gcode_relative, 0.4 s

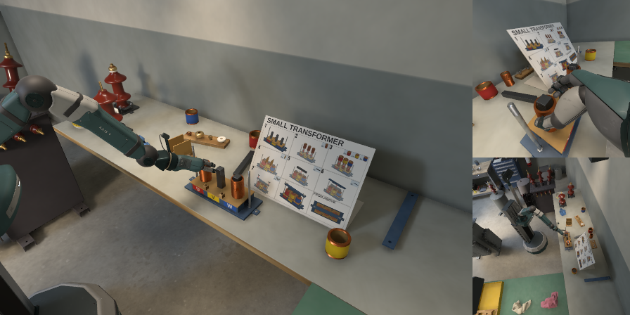R 781 3 118, 57 51 -65, 67 -74 0, 61, tips 15 9 124, 21 84 126, 4 85 125. Base. Camera 542 -939 814, 30 76 -57, 92 -39 -4

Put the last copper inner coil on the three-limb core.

G91 G1 X-1.6 Y-1.0 Z41.1 A-8.0 B1.8 C4.8 S60.9
